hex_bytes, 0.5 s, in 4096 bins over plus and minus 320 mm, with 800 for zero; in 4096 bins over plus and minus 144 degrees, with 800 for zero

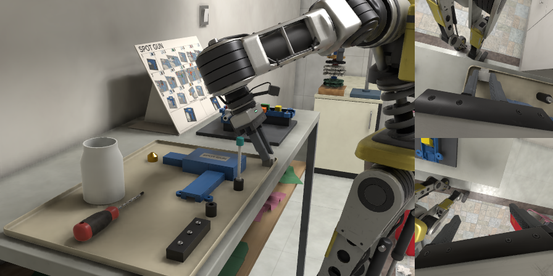R 436 170 1446, 0 100 0, -4 0 100, 110. L 149 356 966, 46 87 -19, -38 0 -93, 25. Base. Camera 391, 0 31 95, 100 -1 0

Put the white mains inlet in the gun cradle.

8008008008008008000008A36646B9800800800D0C800800800
